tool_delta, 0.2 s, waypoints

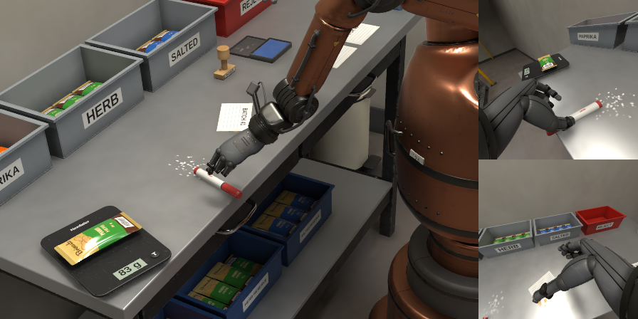R 16 681 1646, -63 67 -39, -35 20 91, 81, tips 13 -10 103, 18 89 104, 3 90 105, -11 90 102. L -95 912 1338, -38 83 40, 72 0 70, 25, tips 12 -14 104, 13 -65 105, 5 -37 63, -8 -34 56. Camera 974, -3 56 83, 100 6 0

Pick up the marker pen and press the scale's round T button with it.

R500500500 L496500516500500500501t500500500i500500500m500500501r501500500
